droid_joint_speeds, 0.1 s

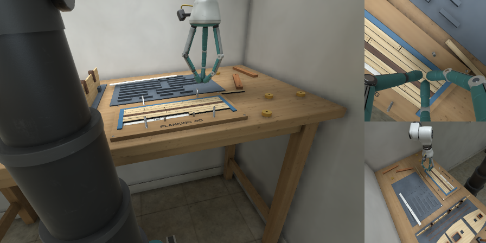R joints 40 80 -74 122 -115 65 -52, 290 -308 904, 2 4 -100, 15 -99 -4, 7, tips 0 -11 200, 8 4 199, -8 4 199. Torso joints 527. Base. Camera -242 -130 1070, 86 -17 -49, -23 -97 -6

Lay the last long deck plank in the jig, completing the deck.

[0.08, 0.09, 0.03, -0.42, 0.32, -0.02, -2.11, 0.85, 0.000, 0.000, 0.000, 0.000, 0.000, 0.000, 0.000, 0.000, 0.000, 0.000, 0.000, 0.000, 0.00]
